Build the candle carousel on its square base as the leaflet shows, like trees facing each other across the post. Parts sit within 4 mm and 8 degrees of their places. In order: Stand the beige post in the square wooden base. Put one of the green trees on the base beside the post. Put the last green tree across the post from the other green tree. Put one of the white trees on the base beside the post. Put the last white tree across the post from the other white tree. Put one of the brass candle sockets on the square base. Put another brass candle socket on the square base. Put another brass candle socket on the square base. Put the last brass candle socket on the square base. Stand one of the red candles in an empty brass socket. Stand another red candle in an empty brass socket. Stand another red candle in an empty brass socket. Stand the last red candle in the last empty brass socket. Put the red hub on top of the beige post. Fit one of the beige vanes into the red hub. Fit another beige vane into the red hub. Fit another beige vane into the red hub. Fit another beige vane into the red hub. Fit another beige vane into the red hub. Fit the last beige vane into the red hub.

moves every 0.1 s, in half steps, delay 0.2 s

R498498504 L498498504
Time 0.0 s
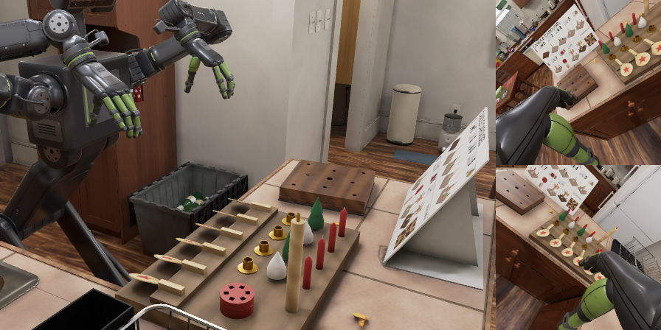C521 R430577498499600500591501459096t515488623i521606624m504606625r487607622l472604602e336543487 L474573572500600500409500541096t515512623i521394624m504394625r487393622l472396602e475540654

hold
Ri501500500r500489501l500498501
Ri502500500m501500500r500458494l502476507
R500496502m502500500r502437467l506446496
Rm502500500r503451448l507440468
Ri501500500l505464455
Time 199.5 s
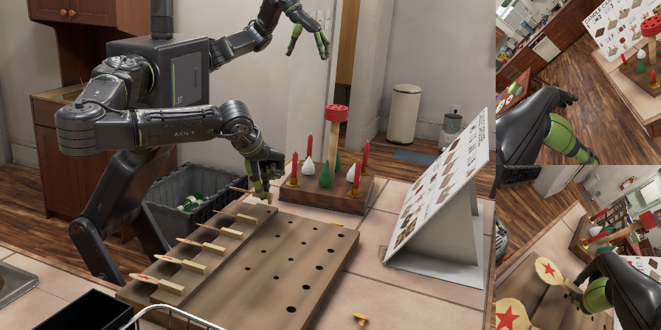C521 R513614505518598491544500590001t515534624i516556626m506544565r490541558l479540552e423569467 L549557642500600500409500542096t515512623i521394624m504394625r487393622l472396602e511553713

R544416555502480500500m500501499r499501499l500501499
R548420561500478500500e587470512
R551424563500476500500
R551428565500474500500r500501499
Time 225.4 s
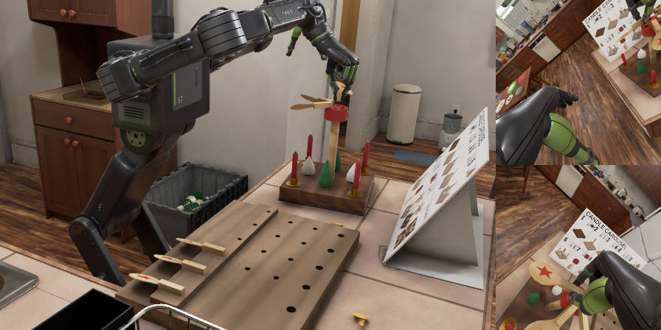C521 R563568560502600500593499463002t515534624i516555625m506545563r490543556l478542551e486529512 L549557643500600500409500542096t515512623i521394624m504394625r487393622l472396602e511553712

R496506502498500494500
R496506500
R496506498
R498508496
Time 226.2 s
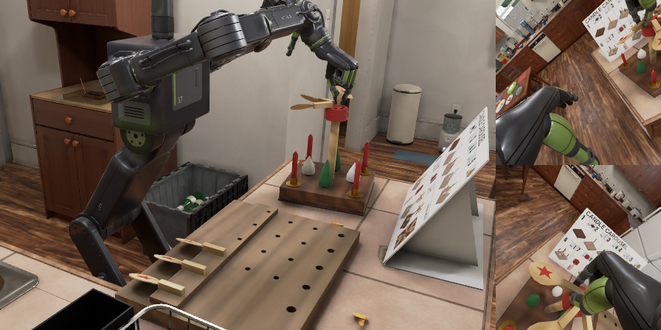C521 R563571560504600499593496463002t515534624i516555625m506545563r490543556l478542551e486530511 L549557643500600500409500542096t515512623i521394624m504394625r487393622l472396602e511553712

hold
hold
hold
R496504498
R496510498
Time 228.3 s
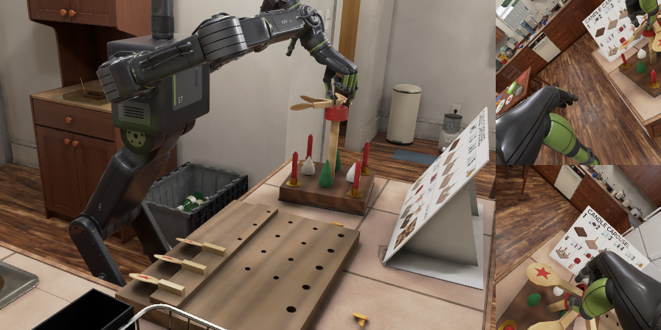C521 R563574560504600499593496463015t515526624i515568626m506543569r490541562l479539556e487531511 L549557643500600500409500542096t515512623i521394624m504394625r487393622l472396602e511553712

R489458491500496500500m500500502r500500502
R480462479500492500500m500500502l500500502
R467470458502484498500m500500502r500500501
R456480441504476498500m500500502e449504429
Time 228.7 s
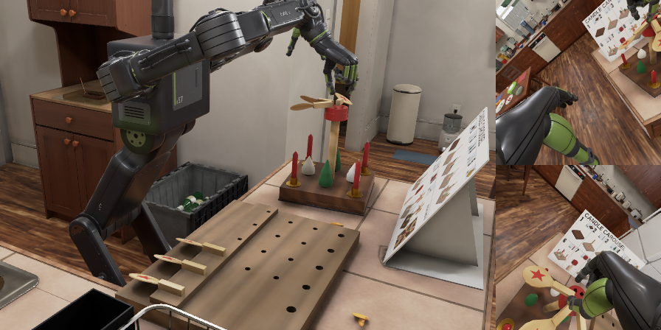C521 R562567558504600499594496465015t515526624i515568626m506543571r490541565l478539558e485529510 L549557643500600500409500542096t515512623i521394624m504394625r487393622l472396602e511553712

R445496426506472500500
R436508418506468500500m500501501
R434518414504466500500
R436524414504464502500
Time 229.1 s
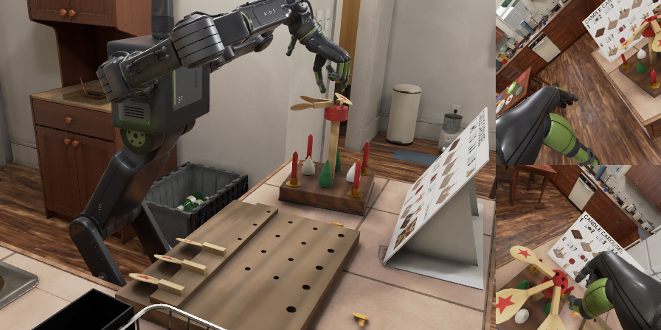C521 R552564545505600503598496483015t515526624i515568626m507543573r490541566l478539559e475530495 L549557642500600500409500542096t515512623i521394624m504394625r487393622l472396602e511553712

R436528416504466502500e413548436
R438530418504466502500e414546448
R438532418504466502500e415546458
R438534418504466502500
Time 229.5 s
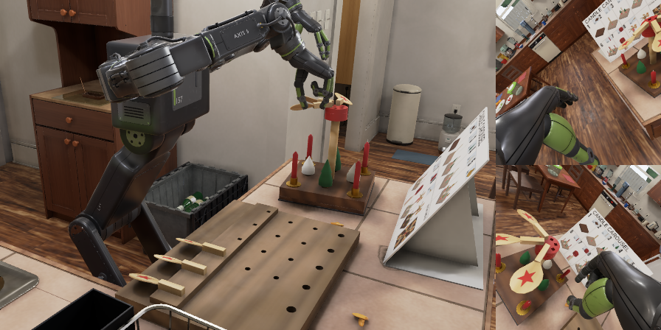C521 R539570526503600507600497509015t515526624i515568626m507544574r490541566l478539559e456542478 L549557643500600500409500542096t515512623i521394624m504394625r487393622l472396602e511553713

R436536418504466502500
R438538418504466504500
R440538418504468504500
R440540420504468504500
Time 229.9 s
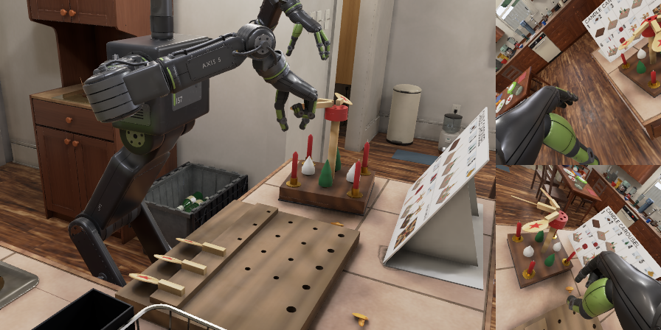C521 R526578509499599510594497534015t515526624i515568626m507544574r490541566l478539559e438552469 L549557643500600500409500542096t515512623i521394624m504394625r487393622l472396602e511554713

R438542422502466504500
R440542422502466502500e468516498
R440542422502466504500e478512500
R440544424500468504500e486510501
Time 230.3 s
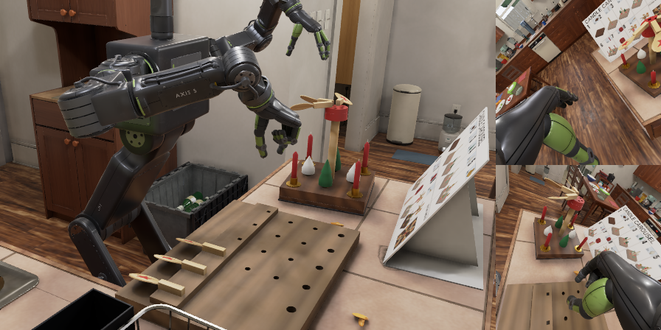C521 R513587491494599513583498556015t515526624i515568626m507544574r490541566l478539559e427559467 L549557642500600500409500542096t515512623i521394624m504394625r487393622l472396602e511553713

R443548426500468504500
R443548426502468504500
R443552428502468504500
R447556432500470504500
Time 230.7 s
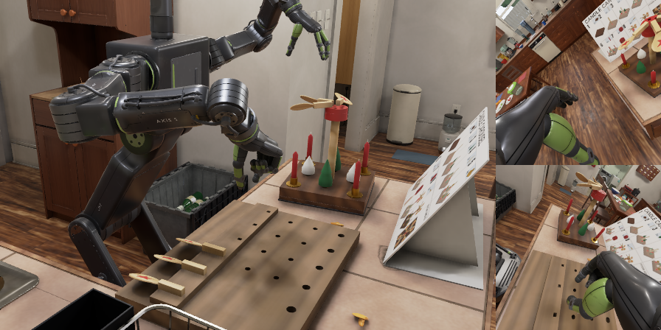C521 R501598473488599512567499574015t515526624i515568626m507544574r490541566l478539559e422562467 L549557642500600500409500542096t515512623i521394624m504394625r487393622l472396602e511553713

R454560439498472504500
R460560449498476504500
R472552466498486504500
R485538485498492502500
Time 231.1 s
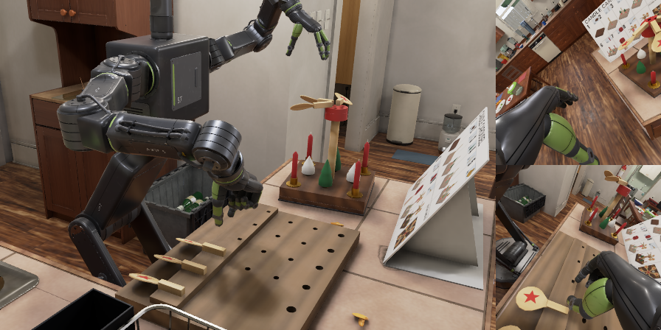C521 R490610458483598511550499587015t515526624i515568626m507544574r490541566l478539559e425565467 L549557642500600500409500542096t515512623i521394624m504394625r487393622l472396602e511553713

R494520496
hold
hold
hold
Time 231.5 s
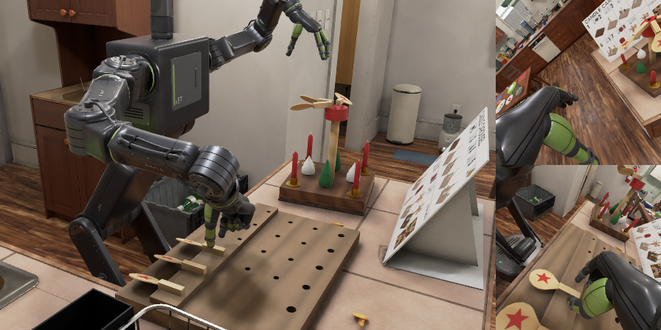C521 R488618455481598509545500589015t515526624i515568626m507544574r490541566l478539559e428568468 L549557642500600500409500542096t515512623i521394624m504394625r487393622l472396602e511553713

hold
hold
R500498502
R500496504
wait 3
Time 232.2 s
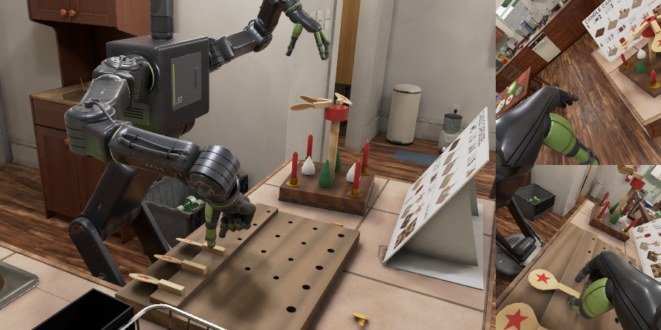C521 R488618455481598509545500589015t515526624i515568626m507544574r490541566l478539559e428568468 L549557642500600500409500542096t515512623i521394624m504394625r487393622l472396602e511553713

R500512500t500504501i500494500
R500526500e508504499
R498528502t500505500i501493500e504502500
R498520502t500506500i501493500
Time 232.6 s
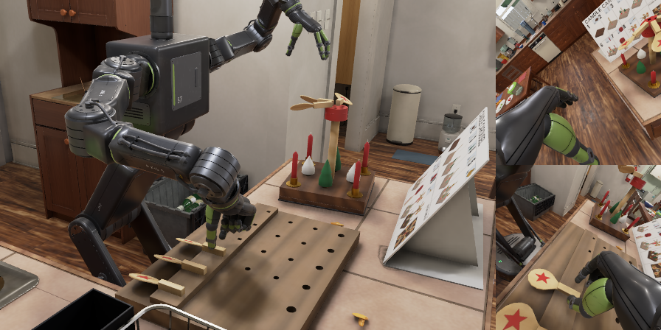C521 R488619455481598509545500589012t515528625i515565626m507544574r490541566l478539559e428569468 L549557642500600500409500542096t515512623i521394624m504394625r487393622l472396602e511553713

R498510502t500506500i501494500
Rt500505500i501493500
Rt500503499i500496499
Rt500507497i501493497
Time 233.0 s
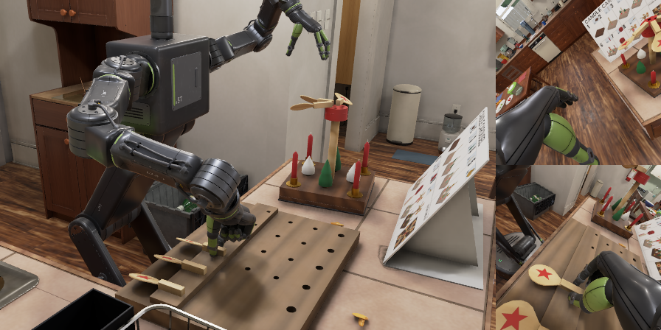C521 R488623455481598509545500589003t515533625i516558626m507544574r490541566l478539559e428569468 L549557642500600500409500542096t515512623i521394624m504394625r487393622l472396602e511553713

Rt501512496i502489495m500500497r500500497l501501498
Rt501515495i502487495
Rt501513496i502489496m500500497r500500497l501501497
Rt500508498i501493498m500500497r500500497
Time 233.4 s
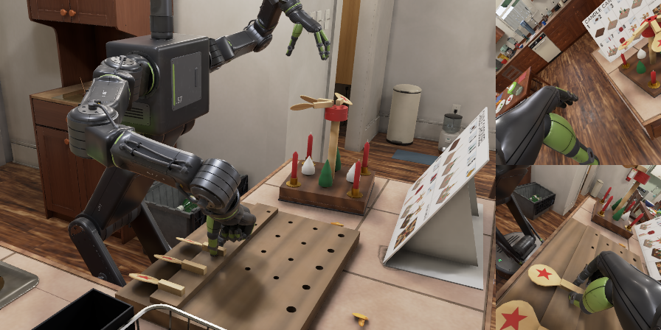C521 R488623455481598509545500589001t515534624i516556625m507544572r490541564l479540558e428569468 L549557642500600500409500542096t515512623i521394624m504394625r487393622l472396602e511553713

Rt500506498i501494498m500500497l500500498
Rt500507498m500500497r500500497l500500498
Rm500500497r500501498l500500498
Rr500501498
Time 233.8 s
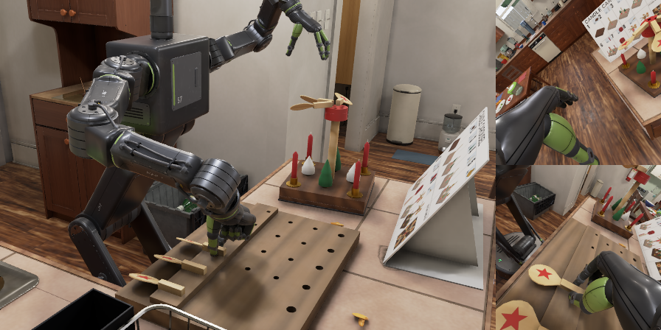C521 R488623455481598509545500589002t515534624i516556626m507544568r490541561l479540555e428569468 L549557642500600500409500542096t515512623i521394624m504394625r487393622l472396602e511553713

R498496500
R498486500
R500474502
R502462506500504500500
R507454512500508500500
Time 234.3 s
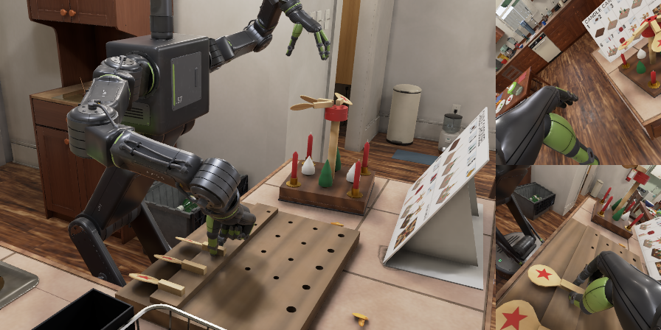C521 R488622455481598509545500589002t515534624i516556626m507544566r490541559l479540553e428569468 L549557642500600500409500542096t515512623i521394624m504394625r487393622l472396602e511553713

R518444527500518500500
R531438540502528500500
R535440548502534500500
R540446549500538500500
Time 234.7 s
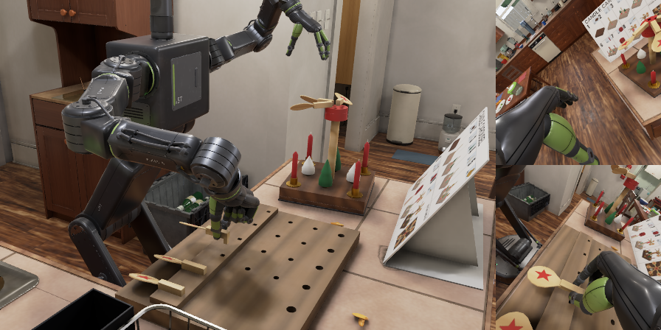C521 R491613458482598510552500586002t515534624i516556626m507544566r490541559l479540553e426566467 L549557642500600500409500542096t515512623i521394624m504394625r487393622l472396602e511553713

R540452549500538500500t502508498
R540454551502538498500t502507498
R540456551502538498500e484486499
R540460551502538500500i501493498e492486503
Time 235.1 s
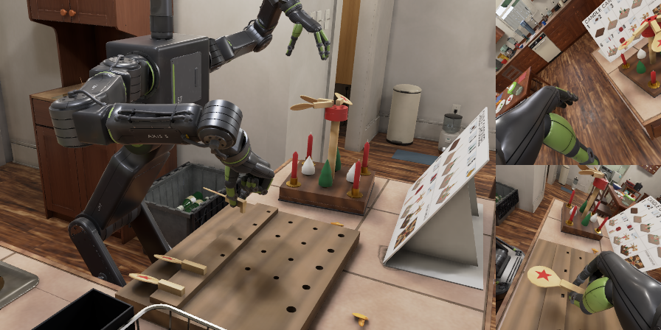C521 R499602469485598515573501569002t515534624i516556626m507544566r490541559l479540553e422564467 L549557642500600500409500542096t515512623i521394624m504394625r487393622l472396602e511553713

R542462549500538500500i501494498e498484502
R540462551500538498500t500507499
R540462551500538498500
R540464551502538500500
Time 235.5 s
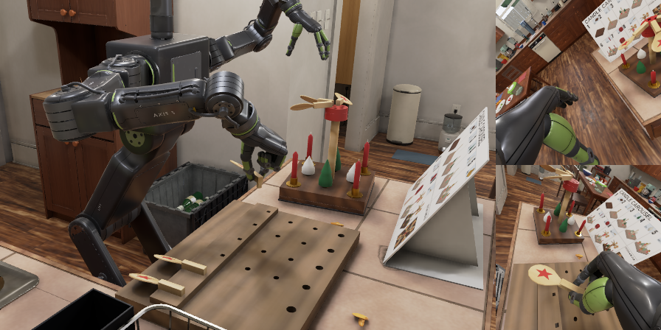C521 R508593480490598518589500545002t516534624i516557626m507544566r490541559l479540553e420561467 L549557642500600500409500542096t515512623i521394624m504394625r487393622l472396602e511553713

R540464551502538500500t501507498
R540466551500538500500i501493498
R540466551500538500500
R540466553502540498500t501508498i501492498
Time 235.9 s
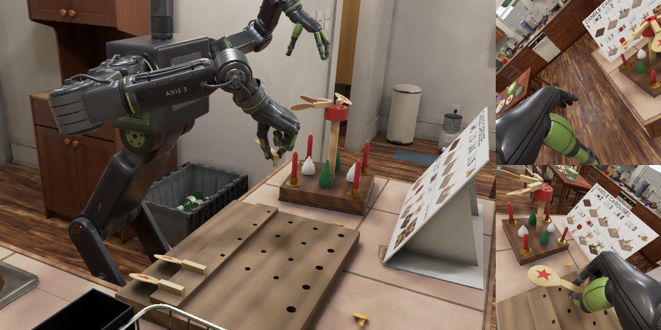C521 R517586491496598521598500518002t515534625i516557626m507544566r490541559l479540553e423558467 L549557642500600500409500542096t515512623i521394624m504394625r487393622l472396602e511553713

R540468553502540498500t501506498i501493498m500500499r500501499l500501499
R540468551500538500500t501507498i501492497
R540468551500538500500t501506498i501493497
R538470553500538500500t501508498i501492498e566460519
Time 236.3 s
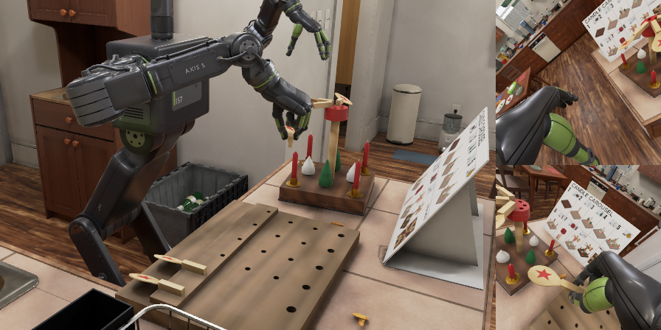C521 R527579503503598521599499489001t515534625i516557626m507544566r490542558l478541553e432553468 L549557642500600500409500542096t515512623i521394624m504394625r487393622l472396602e511553713

R538470551500538500500t501507498i501494498e568456525
R540470551500538500500e572458531
R540472551500538500500e577460539
R538472553500538500500m500500501r500500501l501499501e575460545
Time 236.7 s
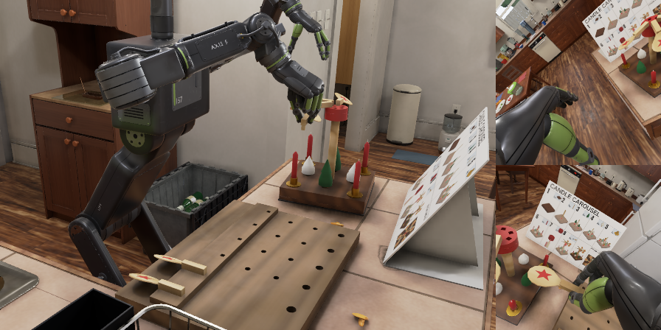C521 R536572514509598518592499461002t515534625i516556626m507544565r490542558l478541552e446545473 L549557642500600500409500542096t515512623i521394624m504394625r487393622l472396602e511553713

R538474551500538500500e574460553
R540474551500538500500e573458561
R540476551500538500500
R538478551500538500500
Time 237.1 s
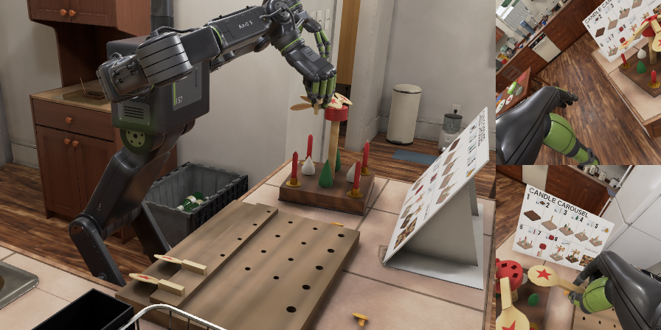C521 R545567525513598515577499437002t515534624i516557626m507544566r490542559l479540553e462536483 L549557643500600500409500542096t515512623i521394624m504394625r487393622l472396602e511553713

R538480551500538500500
R538482551500538500500
R538486551500536500500
R538492549500536500500
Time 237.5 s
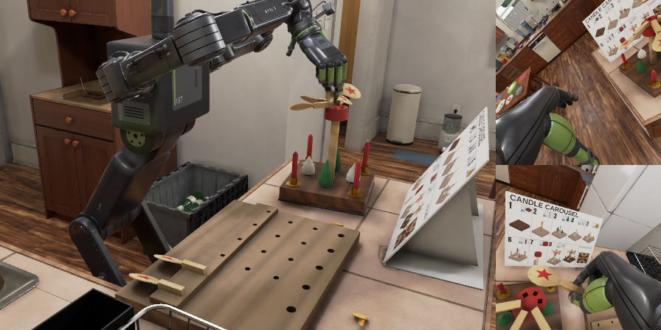C521 R554562537517598510556499417001t515534624i516557626m507544566r490542559l479540553e477529499 L549557643500600500409500542096t515512623i521394624m504394625r487393622l472396602e511553713

R533498544500534500500e540486589
R529504538500528498500e532492580
R522510530500522498500t501508498i501492498e527504566
R516520523500518500500t501506498i501493498m500500499r500500499l500501499
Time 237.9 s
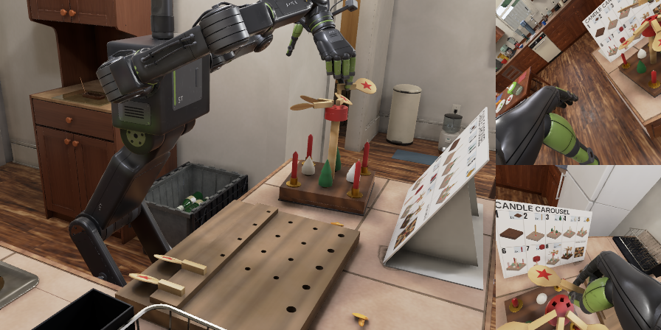C521 R563561548519598505531499405001t515534624i516557626m507544566r490542559l479540553e488526519 L549557643500600500409500542096t515512623i521394624m504394625r487393622l472396602e511553713

R509526513500512500500
R504530506500506498500
R500520500m500500501l500500501
hold
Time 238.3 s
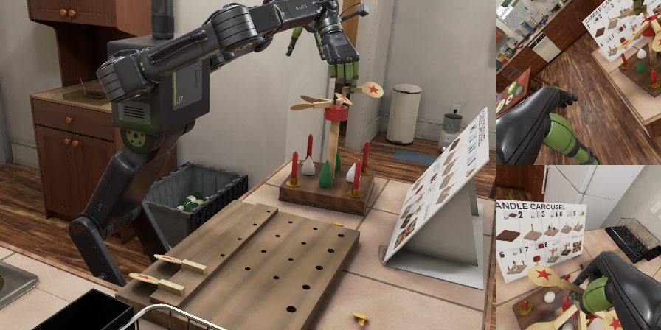C521 R567564553520598503519499402002t515534624i516557626m507544566r490542558l479541553e492528530 L549557643500600500409500542096t515512623i521394624m504394625r487393622l472396602e511553712

R494498498500500500500
hold
R496498500
R496502502498502496500
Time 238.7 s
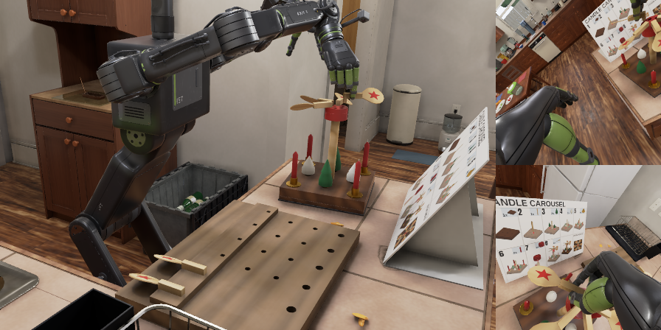C521 R567568553520598502517499401002t515534624i516556626m507544566r490542558l478541553e493529530 L549557643500600500409500542096t515512623i521394624m504394625r487393622l472396602e511553712

R494506502495502492500
R494508502
R494508498
R494508496
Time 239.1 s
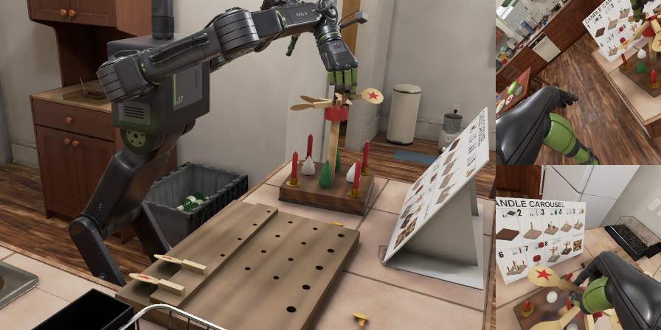C521 R567569554523597500516497401002t515534624i516556626m507544566r490542558l478541553e493530529 L549557643500600500409500542096t515512623i521394624m504394625r487393622l472396602e511553712

R496508496
R496506498
R496504498
hold
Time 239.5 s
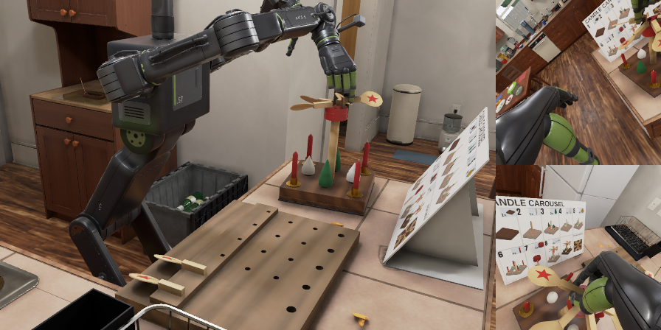C521 R567571554524597500516496401002t515534624i516556626m507544566r490542558l478541553e493531528 L549557643500600500409500542096t515512623i521394624m504394625r487393622l472396602e511553712

hold
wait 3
R494498498
R494498496
hold
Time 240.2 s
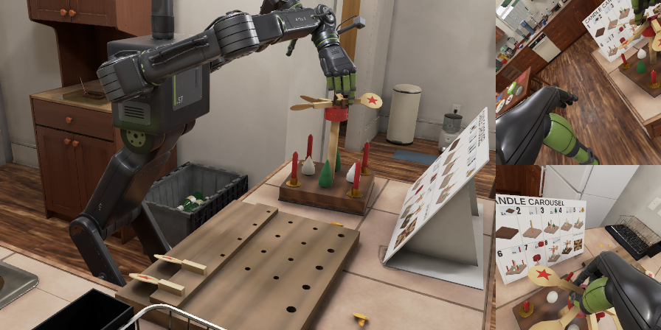C521 R567572554524597500516496401002t515534624i516556626m507544566r490542558l478541553e493531528 L549557643500600500409500542096t515512623i521394624m504394625r487393622l472396602e511553712

hold
hold
R496506500
R496512500
